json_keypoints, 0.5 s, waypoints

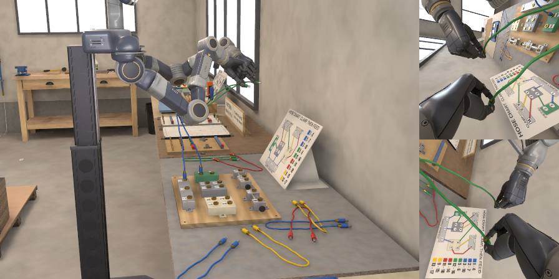R 561 -2 1263, 51 -30 -81, 55 83 4, 1, tips 11 35 124, 16 58 126, 6 45 63, -10 43 56, -22 41 51. L 644 133 1259, 64 -15 -75, 16 99 -6, 1, tips 11 -35 124, 18 -58 126, 7 -45 63, -10 -43 56, -22 -42 51. Base. Camera 123 -1955 1524, 14 96 -25, 99 -15 -1
{"right": {"points": [499.3, 33.2, 1359.8, 555.0, -11.2, 1262.7, 566.7, 6.5, 1263.6], "thumb": [10.8, 35.2, 123.7], "index": [15.7, 58.0, 126.2], "middle": [6.5, 44.9, 62.7], "ring": [-9.9, 42.6, 55.7], "little": [-21.7, 41.4, 51.2]}, "left": {"points": [566.8, 150.8, 1349.0, 645.8, 143.7, 1258.4, 642.5, 122.7, 1259.6], "thumb": [11.3, -35.0, 124.2], "index": [17.7, -57.7, 126.2], "middle": [6.8, -45.0, 62.6], "ring": [-10.4, -43.1, 55.7], "little": [-21.9, -42.1, 50.7]}, "base": [0.0, 0.0, 0.000]}

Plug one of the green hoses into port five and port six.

{"right": {"points": [516.2, -67.2, 1285.9, 525.8, -83.5, 1167.0, 538.2, -67.8, 1167.6], "thumb": [17.4, 56.9, 115.4], "index": [20.3, 34.9, 116.3], "middle": [6.5, 45.9, 61.7], "ring": [-10.0, 42.9, 55.3], "little": [-21.7, 42.4, 50.2]}, "left": {"points": [555.8, 63.6, 1274.6, 589.2, 70.1, 1159.2, 590.5, 50.1, 1160.1], "thumb": [19.5, -67.5, 108.9], "index": [22.6, -26.2, 110.1], "middle": [6.8, -45.0, 62.5], "ring": [-10.6, -42.7, 55.6], "little": [-21.2, -41.3, 51.4]}}
